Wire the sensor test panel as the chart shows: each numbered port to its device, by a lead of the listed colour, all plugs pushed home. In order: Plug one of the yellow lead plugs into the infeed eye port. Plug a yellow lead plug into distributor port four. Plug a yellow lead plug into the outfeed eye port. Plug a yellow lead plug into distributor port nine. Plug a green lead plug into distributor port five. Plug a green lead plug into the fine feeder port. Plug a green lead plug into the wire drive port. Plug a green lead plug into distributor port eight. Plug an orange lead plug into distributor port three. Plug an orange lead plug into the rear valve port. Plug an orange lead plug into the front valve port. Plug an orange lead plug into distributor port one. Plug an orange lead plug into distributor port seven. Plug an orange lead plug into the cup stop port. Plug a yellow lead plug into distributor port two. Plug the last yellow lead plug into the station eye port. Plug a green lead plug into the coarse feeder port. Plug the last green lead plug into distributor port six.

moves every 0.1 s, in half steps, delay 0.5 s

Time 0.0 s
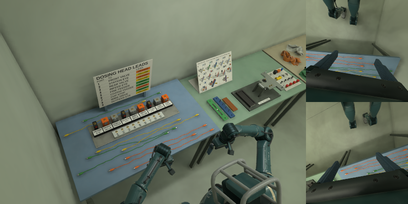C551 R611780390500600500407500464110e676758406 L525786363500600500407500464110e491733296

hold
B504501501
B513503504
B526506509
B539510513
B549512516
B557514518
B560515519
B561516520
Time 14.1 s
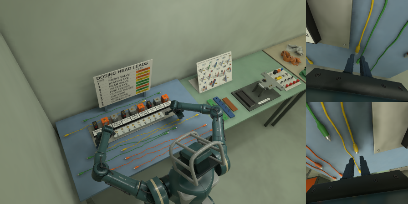C551 R578855499538591518457500590018e626786463 L423855422462591481545500411018e446790358

R500512500 L500512500
R500514500 L500510500
hold
hold
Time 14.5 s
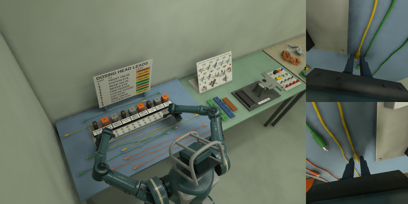C551 R576863499538590519455500589018e623790464 L423863422462591481545500411018e446792360

R500514500499500502500
hold
hold
R500512500499500502493 L500508500499500497493
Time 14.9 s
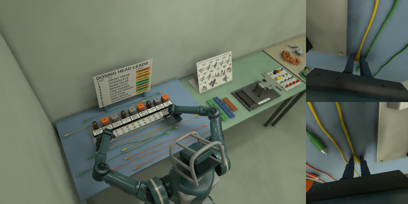C551 R576864499538590520455499590018e623790464 L423864422462590481545500410018e446792360

R500508500 L500506500
R500506500 L498504503
R498502503500500500500 L498502503
L498500503
R499502502500500500497 L499500502502500501500
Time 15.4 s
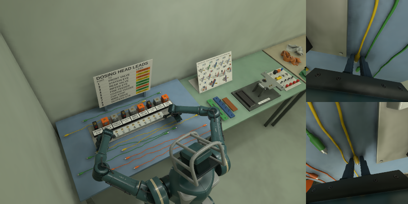C551 R576864499538590520455499590018e623790464 L423864422462590481545500410018e446793360

L499500502
R502500501
R500492500 L500490500
R498478499 L503476502
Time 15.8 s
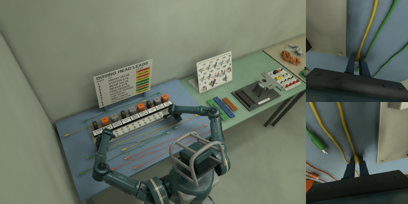C551 R576864499538590519455500590013e623790464 L423864421463591481545499410013e446793360

R489454495e496472495 L511454505
R481438489 L521440509
R477440487 L522442510
R479454491 L521454509
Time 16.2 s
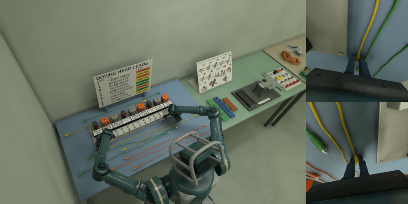C551 R577864499538590519455500590013e623790464 L423864422462591481545500410013e446792360

R486474496 L513474506
hold
hold
hold
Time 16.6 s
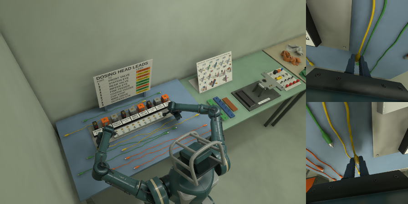C551 R574854497538590519455500590013e622786463 L425854423462591482545500410013e446789359

hold
hold
R501502498
hold
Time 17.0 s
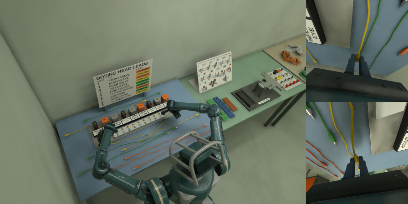C551 R572849496538590519455500590013e621783462 L428849424462591481545500411013e447786360

hold
hold
R487492494499498509500 L501492503506492499500
R471482486496496521500 L498480506513484494500
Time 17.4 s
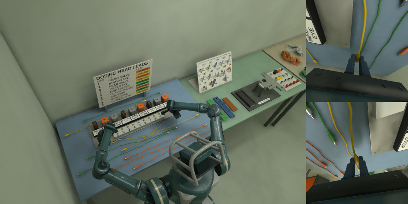C551 R572849496538590519455500590013e621783462 L428849424462591481545500411013e447786360

R449470476493492539500 L499464509523472491500
R430460468490488551500 L498454513531462487500
R417454462490490558500 L499444516536454486500
R414456459489496560500 L497442515539452485500
R412466458489506560500 L496442517542450485500
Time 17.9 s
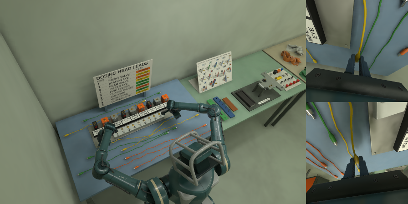C551 R571849496536591519455499589013e621783462 L428849424463591482546501411013e447786360

R414478459490518558500e524516499 L498444518543452483500
R414488459488530557500e519518501 L498452521544460481500
R414490459487536556500e513520502 L496462521548466482500
R414494459485538555500e505522503 L496472524554474481500
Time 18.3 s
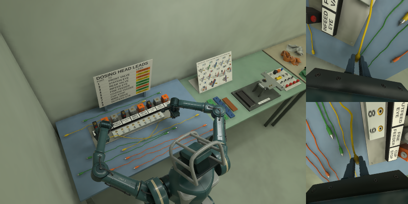C551 R557841489503599514451489587013e629783462 L427840427474596493568513428013e446785355

R414496459485540555500 L497480527558480481500
R414496459487540556500 L496484528561482481500
R416498460488538554500 L494486527561484481500
R419506463489534548500 L494488527560484482500
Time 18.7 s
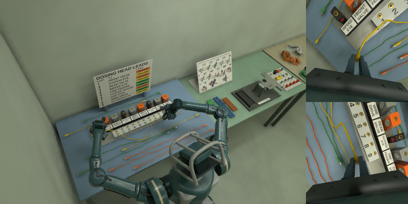C551 R539836481462592510469478592013e634786462 L427829431484597517590521461013e444784347

R422516469491532542500 L494492530557486483500
R428532478493528532500 L493504536549490485500e501520474
R435542485496522524500 L489520541538494487500
R443546491498520518500 L488536547526498491500
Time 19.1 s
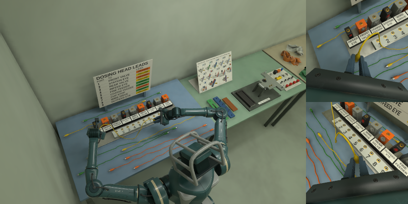C551 R521834472433572517506482598013e633790463 L426824437491584553597519486013e442790334

R452544492500516514500 L485548550517502492500
R466532494501512510500 L485546548513504494500
R478520497 L487542542509504497500
R489508498 L491528528507502497500
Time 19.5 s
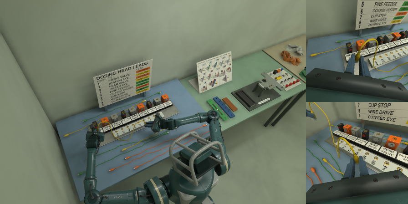C551 R504837465419551530532495595013e622804465 L425823443494558582600508502013e441797324

R497504501 L496518517
L498506506
L501502503
R500500500500502500500
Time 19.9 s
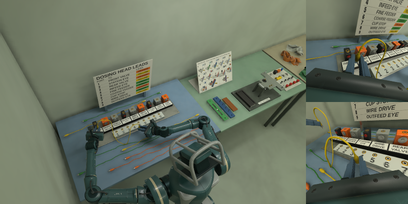C551 R494846464419543539543500590013e611818463 L422832453498545589600501502013e441801331

hold
L500500500
hold
hold
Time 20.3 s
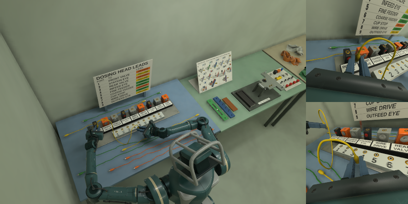C551 R492847463419542540544500590013e610820462 L421836458499542591600500501013e441805335

R493500510e496490502 L493502510
R483502522 L484504523
R473502537 L474508538
R467502545 L468508548
R465502549 L468512548
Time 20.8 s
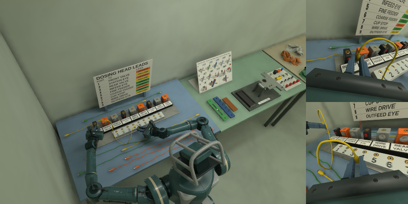C551 R492847464419542540545500590014e610820462 L421836458499543591600500501013e441805335

R468504544499498502495e473492497 L470512545500500500495
R480506530e482494498 L480510530
R490506515e489500498 L489510517
R497508505e494504498 L495510504
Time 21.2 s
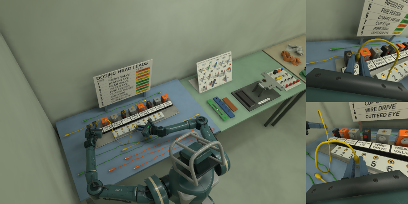C551 R489847468419542540545500590014e607819462 L418837462499542591600500501013e441807341

R499512502 L499512502
R500518500 L500516500
R500520500 L500518500
R500524500 L498524499
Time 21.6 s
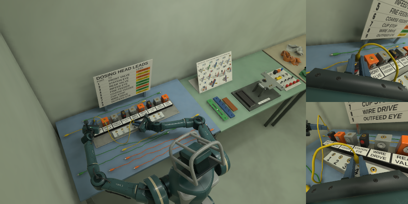C551 R483848477418542539544501590013e603817462 L412840471500543590600500500013e444811353

R500528500 L498528499
R500530500 L497532501
R500532500 L497532501496500499500
L497528501
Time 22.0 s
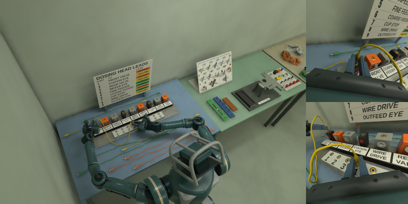C551 R482851477418542540544500590013e602819461 L412842472499542591600500501013e444812355

hold
hold
R500518500 L497518501
R500510500 L497510501
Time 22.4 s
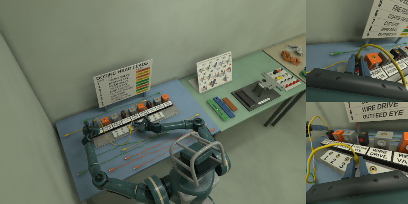C551 R482853477418540540544500590013e602822461 L412844472499541591600500501013e444814355

R500502500 L497502501
R500496500 L498496499
R500494500 L498494499
hold
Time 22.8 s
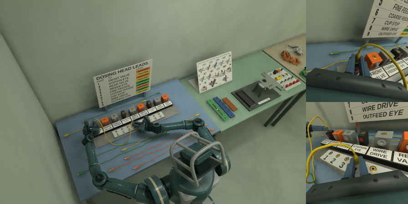C551 R482853477417540540544500590013e602822460 L412844472499540592600500501013e444815355

hold
R500496500502500501514 L498496499502500501514
R500496500502500501507 L498496499502500501507
R501504498 L498498499
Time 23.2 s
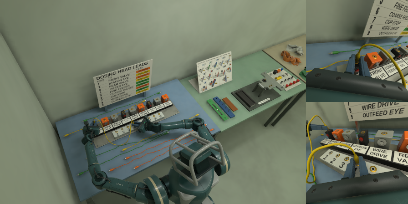C551 R482853477418542539544501590013e602821461 L412844472500543590600500501013e444813355

hold
hold
hold
hold
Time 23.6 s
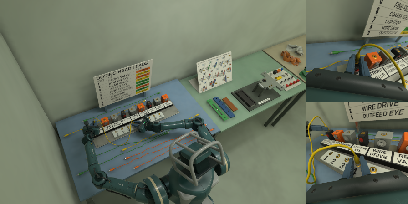C551 R482852478418542540544500590024e602820461 L412844472500543590600500500013e444813355

R501502498 L501504498
R509496494e505492503 L501498491
R520490492 L500490478
R536476486 L501478460
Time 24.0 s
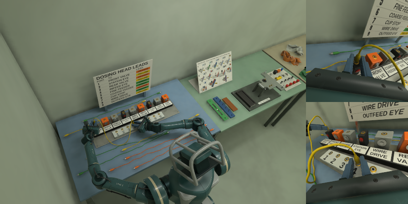C551 R482852477418542540544500590020e602820461 L411844472499542591600500501020e444813355

R549466480 L498466446
R559450480 L495448439
R563440485499500497500e559456513 L493438438499502502500
R571440495498500492500e558442510 L499444444493510507500
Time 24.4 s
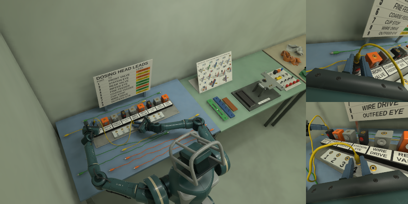C551 R483852477418542540544500590020e603820461 L411843471499542591600500501020e444813354

R579452505497502483503e563436506 L508458455487518513503
R586476519496502473500e565432500 L524482468478530519500e499480490
R594494529495500465495e564432495 L538502475471540526500e498478513
R596506536492502461500e559444491 L545516480466544530495
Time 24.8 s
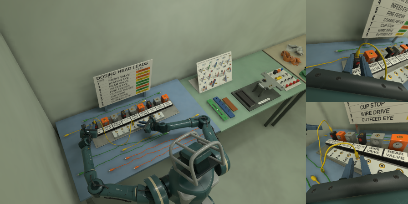C551 R494843473418542540544500590020e612817463 L410835459499542591600500501020e441809342

R600506538492502458500e554450488 L548516482464546532500
R601508536493502457500e545460487 L548520482464548532500
R601508536493500457500e541468486 L548520482464546532500
R601508536493500457500e535474487 L551518481464542532500
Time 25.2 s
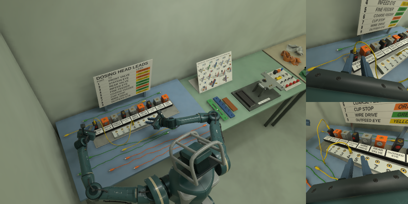C551 R512835475426554540544495590023e626804465 L413828450508553584598510484023e441803335

R601510536492498458500e529482488 L555520479463538533500
R601510536493492457500e527486489 L559524477458530537500
R600508538493484457500e524490489 L563526475456522540500
R600508538492474458500e524492489 L565526474454516544500
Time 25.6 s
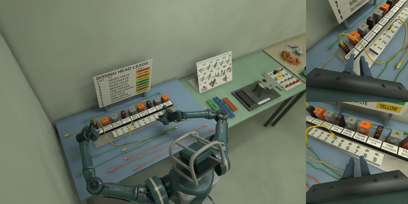C551 R533837482446575537543487589018e637793462 L423831446519576562582523447018e441799341

R600508538492468458500 L568526473454512544500
R601510536490466457500 L569528472455510542500
R599510535490466457500 L568532471460508538500
R598508537492466458500 L568538471468504529500
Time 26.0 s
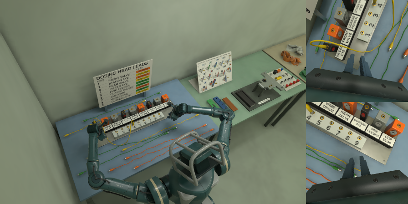C551 R554838490470590531533479592018e645789459 L435836441509594534559522423018e442793348

R600508538493466457500 L569544472474502521500
R598512534493466459500 L565548471478498514500
R593518533494468462500e508496496 L558546474483496511500
R587528532495472468500 L544536481488498507500
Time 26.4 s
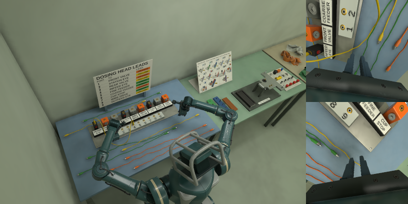C551 R576840498493598520504480598018e649788458 L449841435480598502546512412018e446787358

R577534530497474472500 L528526490493500503500
R570542525498476477500 L513516494
R559540523501480481500
R547534517500486486500 L500502500500498500500
